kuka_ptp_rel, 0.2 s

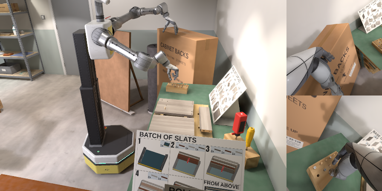R joints 58 47 -82 112 26 -69 87, 634 -116 844, 0 0 -100, 100 8 0, 6, tips 16 35 134, 17 67 135, 7 47 80, -11 44 71. L joints 83 77 -65 112 86 -74 47, 650 296 1157, -17 0 -99, -97 17 17, 104, tips 9 10 133, 25 -112 135, 7 -113 135, -11 -113 131. Torso joints 858. Base. Camera 392 -1721 1509, -1 89 -45, 100 -1 -3

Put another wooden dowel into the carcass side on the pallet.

R: PTP_REL {A1 0.55, A2 -4.37, A3 -0.31, A4 -3.79, A5 0.12, A6 -0.34, A7 -0.23}
R: GRIP(6.1)
L: PTP_REL {A1 -0.01, A2 0.03, A3 0.00, A4 0.12, A5 -0.04, A6 0.00, A7 0.09}
